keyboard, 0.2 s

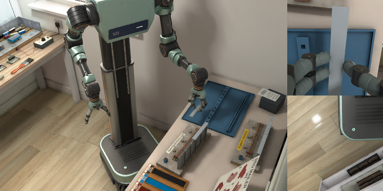R -337 1370 1447, 0 100 0, 89 0 47, 126, tips 0 -75 146, 12 74 147, -12 74 147. L 261 1267 1397, 1 100 -1, -83 2 55, 16, tips 0 18 145, 12 -14 146, -12 -15 146. Base. Camera 2139, -3 64 77, 100 4 0

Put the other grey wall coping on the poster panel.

L> a4 r23 s34 x15
